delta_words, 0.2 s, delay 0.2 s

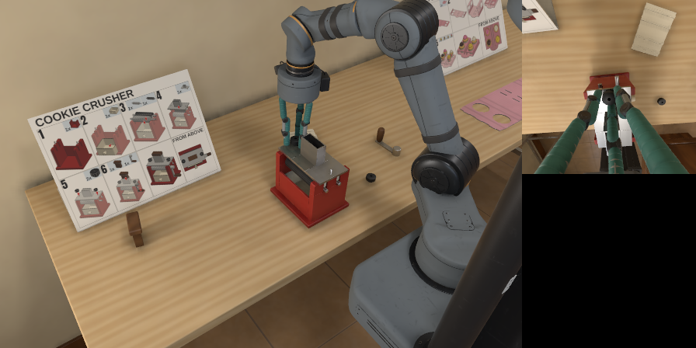R 81 710 923, -1 100 0, 33 0 94, 29. Base. Camera 872, -1 67 74, 100 1 0

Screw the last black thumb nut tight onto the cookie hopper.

R up 11 tipaway 0 open 11 B500500500
